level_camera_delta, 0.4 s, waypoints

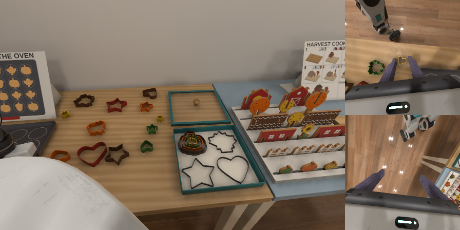R 431 205 -147, 0 100 0, -27 0 96, 128. L -417 506 228, 8 97 -23, -94 0 -34, 42. Base. Head 40 40. Camera 529, 0 64 77, 100 0 0

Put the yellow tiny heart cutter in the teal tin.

R500500500 L500497500500500500479 B500500500 E500500
